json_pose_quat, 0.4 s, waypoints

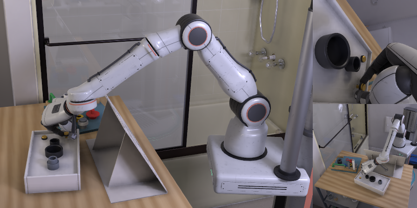R 727 -31 71, -14 -58 -80, 97 -22 -1, 7, tips 22 45 176, 23 83 178, 9 63 89, -14 60 79, -31 59 72. Base. Camera 402 1439 886, -1 -91 -42, -100 -1 4
{"arm": {"position": [0.727, -0.031, 0.071], "rotation": [0.193, 0.741, 0.592, -0.250], "gripper": 0.007, "thumb": [0.022, 0.045, 0.176], "index": [0.023, 0.083, 0.178], "middle": [0.009, 0.063, 0.089], "ring": [-0.014, 0.060, 0.079], "little": [-0.031, 0.059, 0.072]}, "base": [0.000, 0.000, 0.000]}

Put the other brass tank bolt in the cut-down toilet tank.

{"arm": {"rotation": [0.192, 0.741, 0.593, -0.250], "gripper": 0.008, "thumb": [0.022, 0.044, 0.176], "index": [0.023, 0.084, 0.178], "ring": [-0.014, 0.061, 0.079]}}
